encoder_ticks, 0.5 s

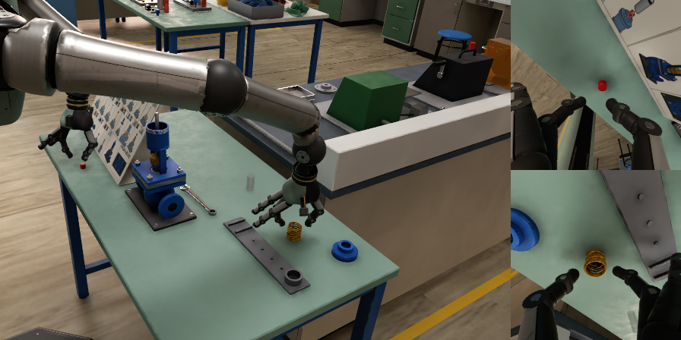R joints 82 28 -117 48 -53 20 -32, 678 -302 55, 8 14 -99, -86 50 0, 50, tips 0 -35 145, 23 102 129, 0 33 147, -23 102 129. L joints 77 66 -115 124 -61 -15 -82, 302 292 52, -14 -9 -99, 70 -71 -4, 29, tips 0 24 145, 23 -100 131, 0 -22 146, -23 -103 129. Torso joints 788. Base. Camera -9 -1039 778, 51 70 -50, 83 -56 7
2980,2361,712,2591,1448,2271,1688,50,0,-35,145,23,102,129,0,33,147,-23,102,129,2927,2797,736,3455,1349,1883,1113,29,0,24,145,23,-100,131,0,-22,146,-23,-103,129,788,0,0,2048

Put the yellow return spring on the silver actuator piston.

2969,2355,711,2578,1456,2272,1686,50,0,-33,145,23,102,129,0,31,147,-23,102,130,2927,2797,735,3455,1349,1883,1113,30,0,25,144,23,-104,128,0,-23,147,-23,-102,129,788,0,0,2048
